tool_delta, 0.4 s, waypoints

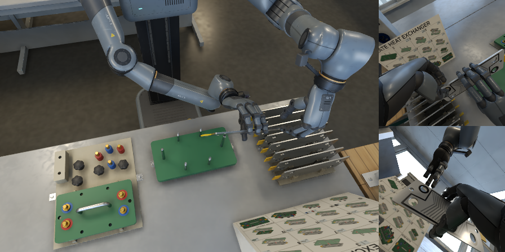R 195 604 341, 19 32 -93, 21 -94 -29, 86, tips 16 -4 124, 28 99 124, 6 97 125, -17 100 121. L 274 541 342, -32 91 27, -11 -32 94, 17, tips 17 -30 123, 25 -63 125, 6 -63 125, -13 -40 67. Base. Camera 803, 1 86 52, 100 -2 0

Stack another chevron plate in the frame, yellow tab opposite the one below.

R460489502548504503485t501515503i499488502m500496500r500497500 L381585564532488496501t500500500i500500500r500500500 B500500500
